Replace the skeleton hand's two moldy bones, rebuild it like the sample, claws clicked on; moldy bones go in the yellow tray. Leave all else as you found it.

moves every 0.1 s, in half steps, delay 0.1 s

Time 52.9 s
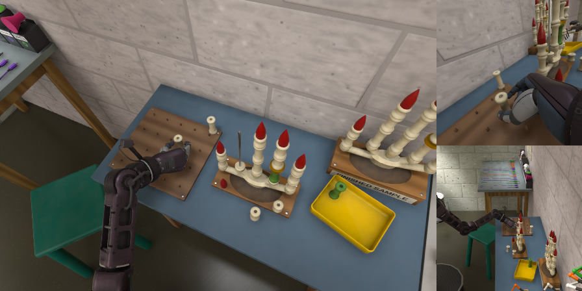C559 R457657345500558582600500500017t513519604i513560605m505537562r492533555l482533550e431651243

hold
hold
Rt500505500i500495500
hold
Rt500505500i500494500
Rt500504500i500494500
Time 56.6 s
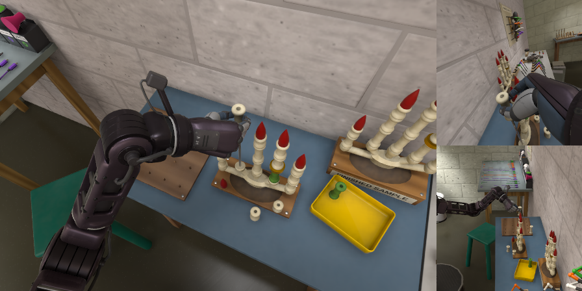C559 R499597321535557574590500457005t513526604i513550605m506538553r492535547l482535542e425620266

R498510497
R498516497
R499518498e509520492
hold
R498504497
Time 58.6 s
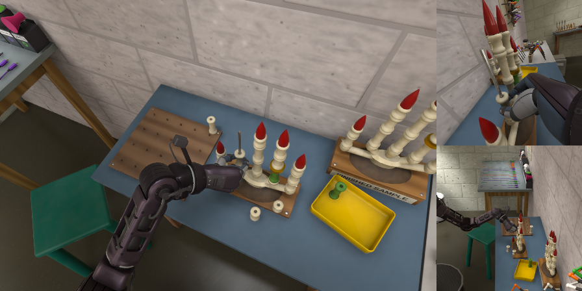C559 R499638321536557574590500457005t513526604i513550605m506538553r492535547l482535542e429646249

hold
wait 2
Rt501507498i501494498r500501500
Rt499500500i500499500r500500499
Rt500498500i500502500r500499500
Rt500496500i500504500r500499500
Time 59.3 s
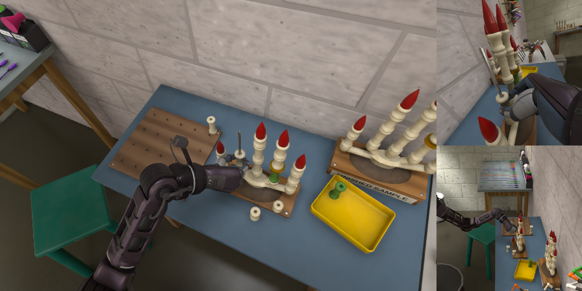C559 R499638321535557574590500457007t513525605i513551606m506538553r492535547l482535542e429646249

Rt500492500i500509500m500500502r500500501l500499501
Ri500509500m500499506r500501504l500499503
Rt500496500i500506500m500499504r500499504l500498505
Ri500502500m500500505r500499503l500499504
Rt500501500m500499504r500499505
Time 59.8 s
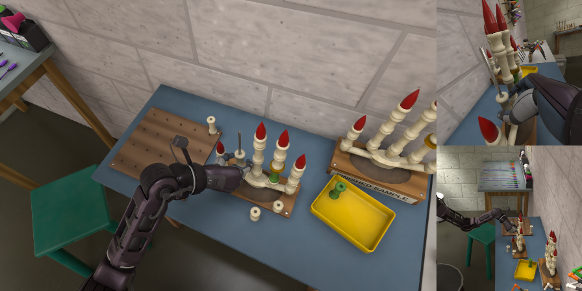C559 R499638321535557574590500457018t513518605i513561606m506537557r492534551l482534546e429646249

Ri500499500m500499504l500500501
Rm500499503l500500501
Rl500500501
Rr500500501l501500501
Rl501499502
hold
R497498495l500500501
R492498484l500500501
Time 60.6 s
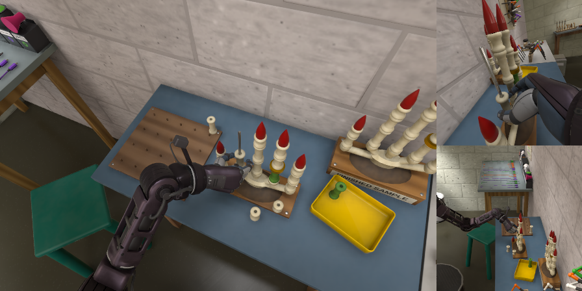C559 R499638321535557574590500457017t513519605i513560606m506536562r492534556l482533550e428646249

R486498471
R482500455e490528471
R483504442500498500500e505540453
R497522430500492500500e514550435
R516538422500488500500e518552423
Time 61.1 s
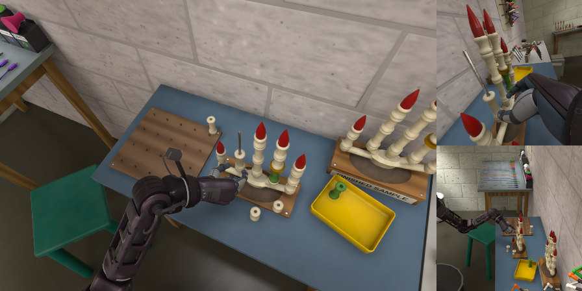C559 R496638311535557574591500458017t513519605i513560606m506536562r492534556l482533550e428654240

R531550417500484500500e523552415
R535552419500482500500e529546411
R533548427500484500500e531538412
R530542437500486500500
R522530454500490500500
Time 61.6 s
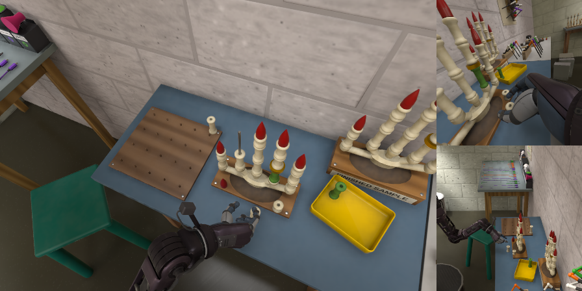C559 R503651292524557578596500471017t513519605i513560606m506536562r492534556l482533550e435664218

R512518471500494500500
R504508485
hold
hold
R498500501
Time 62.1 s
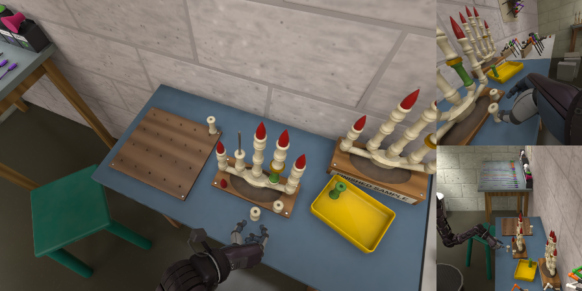C559 R506654287521557579597500474017t513519605i513560606m506536562r492534556l482533550e436665213

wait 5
R498500501
hold
R498500501
hold
hold
R500514507e514502488
R502528518499498498500e524502482
R504536528e531500484
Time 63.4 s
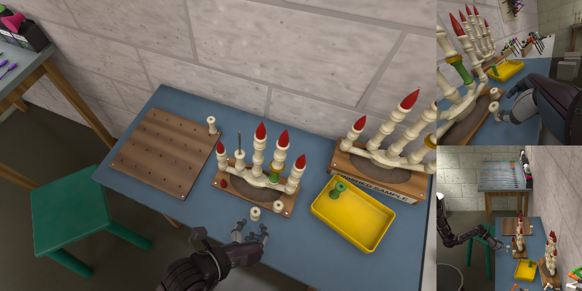C559 R506657289521557579597500475017t513519605i513560606m506536562r492534556l482533550e438666212

R505532533e530496494
R507526532e527494501
R505516526e523494506
R503506515e515496504
hold
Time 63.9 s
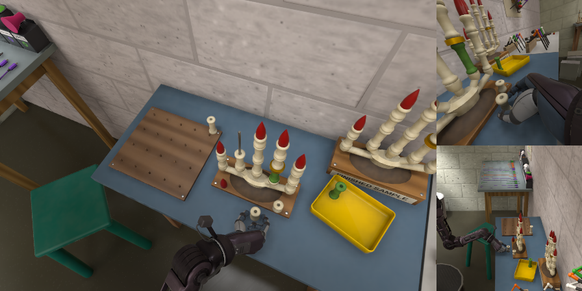C559 R508663296521558579597500475017t513519605i513560606m506536562r492534556l482533550e444664212

R498498501
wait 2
Rt500506500i500494500
hold
Ri500494500
Rt500505500i500494500
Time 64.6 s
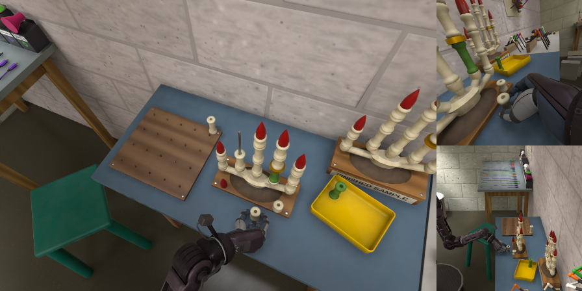C559 R508663296521558579597500475010t513523605i513555606m506536562r492534556l482533550e444664212

Rt499505500i500494500
Ri500494500
Rt500503499i501495499
Rt501508497i502491496m500500499r500500498l500500499
Rt501513496i502488495m500500497l501500498
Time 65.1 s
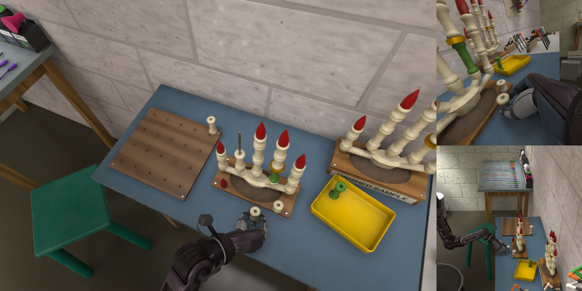C559 R508663296521558579597500475006t512525605i513551606m506536562r492534556l482533550e444664212

Rr500500497
R499490498t502514496i502488496m500500497l501500498e509498499
R499476498m500500497r500500498l500500498e519496499
R495450503500502500500i502488496r500500498l500500498e519492514
R488420508500504500500t501513496m500500497r500500498l500500498e514488536
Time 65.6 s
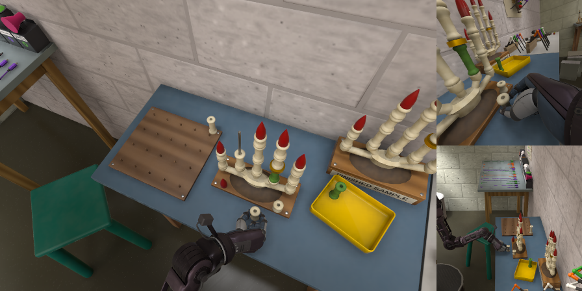C559 R508660296521558579597500475004t513527605i514550606m506536558r492533552l483533547e447664213

R483396514502506499500e506480559
R478386517500508500500m500500497r500500498l500501498e492472582
R474382519500510500500e453460610
R473380521500510500500e412442635
R471382522500510500500t502512496m500501498r500501498l500501498e400420639
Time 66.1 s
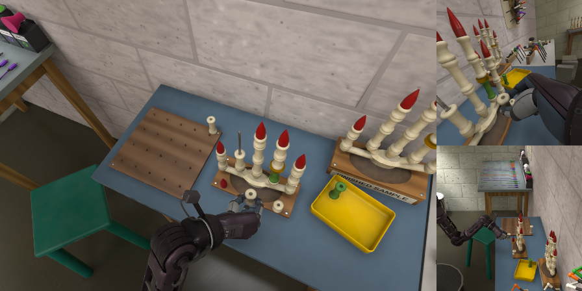C559 R503634299526557578595500469004t513527605i513551605m506537554r492533549l482534545e439655236

R472382523500512500500e413404625
R473384532500512500500e436398603
R475388545502512499500e457396584
R482408560502510499500r499501499l500501500
R495438575502508499500
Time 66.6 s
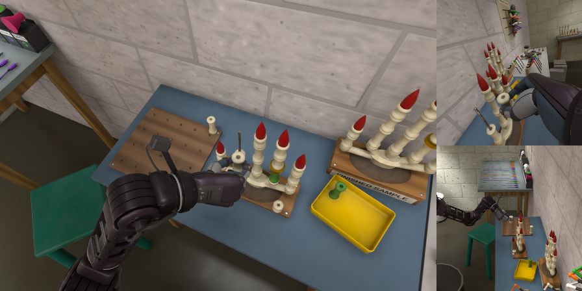C559 R497605308533557575592500460005t513527604i513551605m506538553r492534548l482534543e424631261

R506468570500506500500e508444531
R510494551
R506506527
R504506509
hold
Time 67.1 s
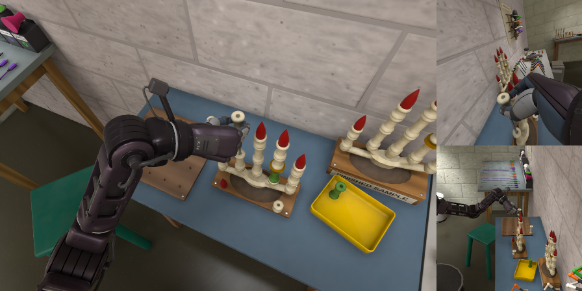C559 R499601322535558574590500457005t513527604i513551605m506538553r491535547l482535543e426623265

hold
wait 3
R498498497
R497496495
hold
hold
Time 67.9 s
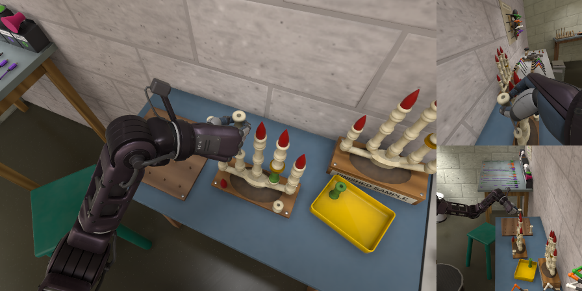C559 R499601321535557574590500457005t513527604i513551605m506538553r491535547l482535543e426623265

hold
R499504498
R501510497
R499516498
R499518498
hold
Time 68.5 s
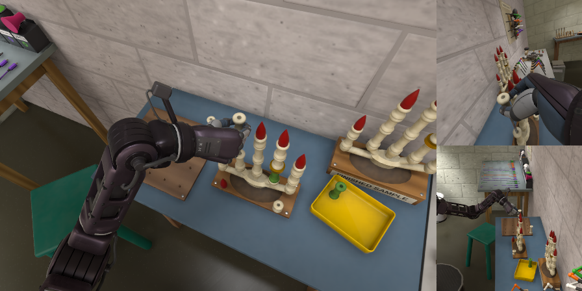C559 R499603321535557574590500457005t513527604i513551605m506538553r491535547l482535543e426625264

R498504497
hold
hold
R499498498
R499506498
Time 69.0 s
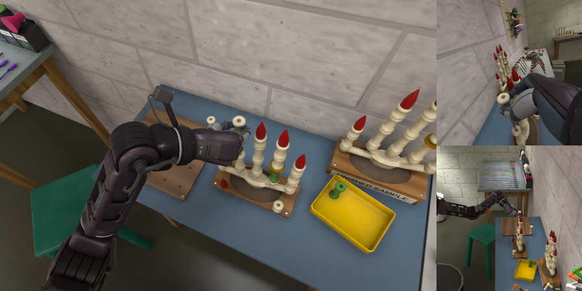C559 R499605321535557574590500457005t513527604i513551605m506538553r491535547l482535543e426626264

R499518498
R499540498e502532482
R498566497e504550471
R498578497
R499574498
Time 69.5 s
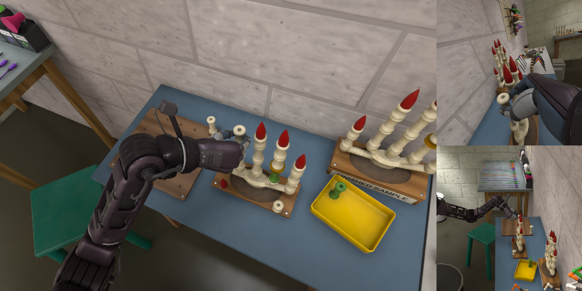C559 R499617321535557574590500457005t513527604i513550605m506538553r491535547l482535543e426634259

R499554498e507536474
R496534498
R498516497
hold
R499500498
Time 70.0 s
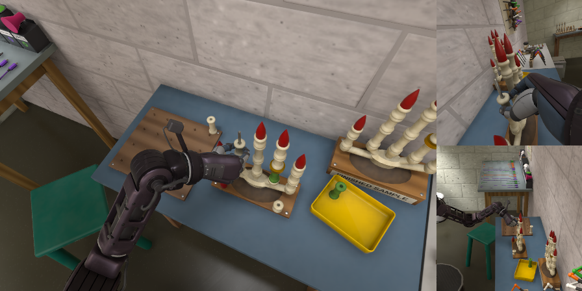C559 R499625321535557574590500457005t513527604i513550605m506538553r491535547l482535543e427639255

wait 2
Rt501510497i501491497r500501500
Rt500503499i500497499
Rt500499500i500501500r500499500
Rt500497500i500503500r500499500
Rt500495500i500505500
Rt500492500i500509500m500499504r500500503l500499503
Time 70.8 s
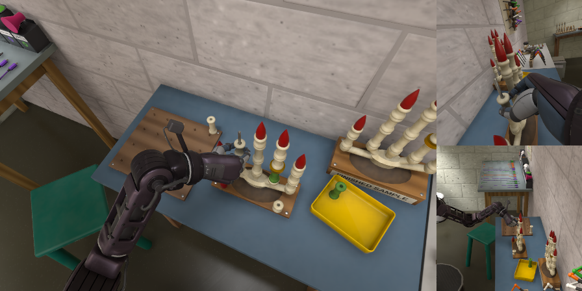C559 R499625321535557574590500457009t513524605i513553605m506538553r491535547l482535543e427639255

Rt500495500i500507500m500500505r500499503
Rm500501506r500499506l500499503
Rm500500505
Rm499500504l501498503
Rm499499503r500500502
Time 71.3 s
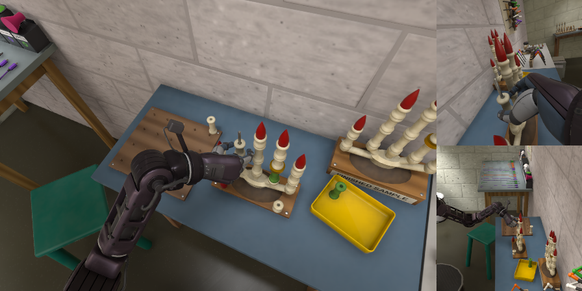C559 R499625321535557574590500457018t513519604i513560606m505537560r492534554l482533548e427639255

Rr500500502
Rl500500502
Rm500500501
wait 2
R492498484
R484498469e497522481
R482502452e501536468
R486510442499498498500e502540463
